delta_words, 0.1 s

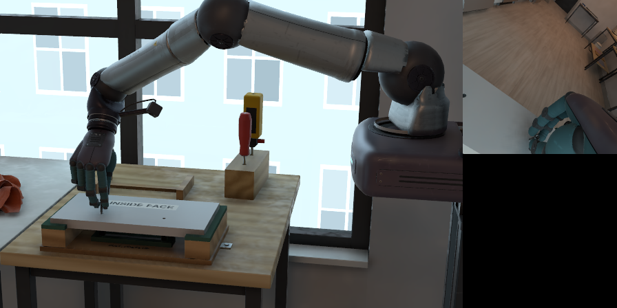R -247 505 1436, 0 100 0, -17 0 -99, 2, tips 15 38 124, 24 54 126, 6 55 125, -10 41 65, -21 40 58. Base. Camera 596, 0 27 96, 100 -2 0

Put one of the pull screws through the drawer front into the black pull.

R left 1 down 3 tipright 2 close 2t500501500i500499500m500500501r500500500l500500500 B500500500
